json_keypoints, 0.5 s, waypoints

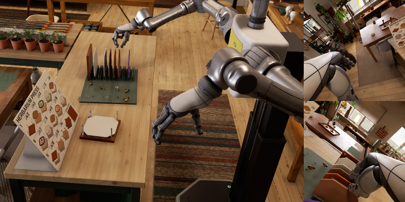R 650 -568 218, 18 0 -98, 98 2 18, 10, tips 16 38 134, 25 64 136, 6 63 136, -11 44 71. L 403 613 514, 0 0 -100, -97 -26 0, 104, tips 9 10 133, 25 -112 135, 6 -113 135, -11 -113 131. Base. Camera 507 1358 1107, -3 -83 -55, -100 0 6
{"right": {"points": [628.9, -568.4, 335.6, 635.6, -568.4, 214.9, 665.0, -567.9, 220.2], "thumb": [16.4, 37.5, 134.3], "index": [25.4, 63.8, 135.9], "middle": [6.3, 63.5, 135.7], "ring": [-11.2, 43.7, 71.4]}, "left": {"points": [403.2, 613.9, 633.9, 343.4, 597.2, 514.1, 462.8, 629.5, 513.8], "thumb": [8.8, 9.9, 133.1], "index": [24.9, -112.4, 134.9], "middle": [6.5, -112.6, 135.3], "ring": [-11.4, -113.2, 131.3]}, "base": [0.0, 0.0, 0.000]}

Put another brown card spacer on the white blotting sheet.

{"right": {"points": [630.9, -568.2, 287.0, 640.4, -568.1, 166.4, 669.2, -567.7, 172.3], "thumb": [16.8, 38.3, 134.4], "ring": [-11.2, 43.7, 70.6]}, "left": {"points": [403.3, 614.1, 633.8, 343.4, 597.4, 513.9, 462.8, 629.7, 513.6]}, "base": [0.1, -0.1, 0.000]}
